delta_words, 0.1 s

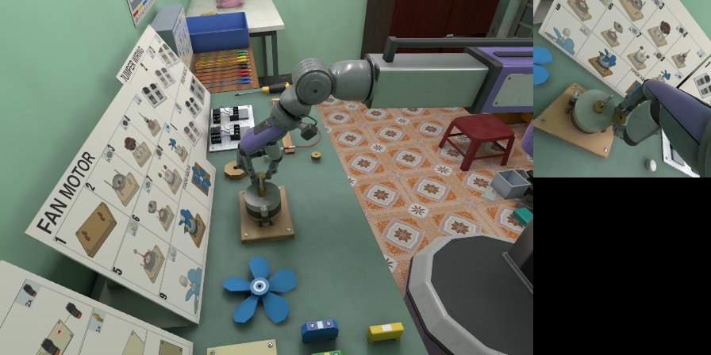R -45 453 536, 0 100 -1, -100 0 -3, 17, tips 13 31 121, 24 61 123, 6 63 123, -8 30 72, -17 30 63. Base. Camera 538, -4 65 76, 100 7 0

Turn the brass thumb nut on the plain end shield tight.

R left 1 up 1 near 1 tipaway 1 cw 20 close 15t505517494i498493498m500492497r500499496l501499497
